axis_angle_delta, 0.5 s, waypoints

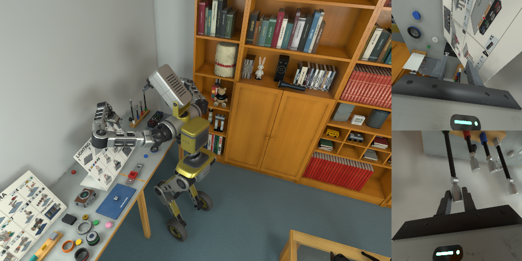R 685 -254 240, 49 55 -67, -75 66 0, 26. L 442 225 244, 11 -33 -94, 95 32 0, 45. Base. Camera -739 913 1227, 46 -63 -62, -79 -61 3

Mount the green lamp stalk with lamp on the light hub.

right position: 0.0 0.0 1.7; gripper: 0.0
left position: 0.0 0.0 0.0
base: 0.0 0.0 0.0
